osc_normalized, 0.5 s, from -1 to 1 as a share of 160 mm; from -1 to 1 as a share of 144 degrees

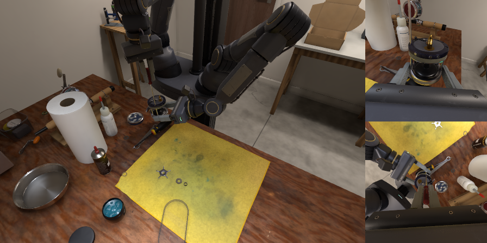R 447 97 244, -3 9 -100, 86 -50 -7, 11. L 413 99 71, 30 -89 -34, -95 -32 0, 69. Base. Camera 863 514 594, -60 -41 -69, -56 83 0

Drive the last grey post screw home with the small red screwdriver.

[0.003, -0.001, 0.044, -0.001, 0.001, -0.009, 1.00, 0.000, 0.000, 0.000, 0.000, 0.000, 0.000, -0.08, 0.000, 0.000, 0.000]
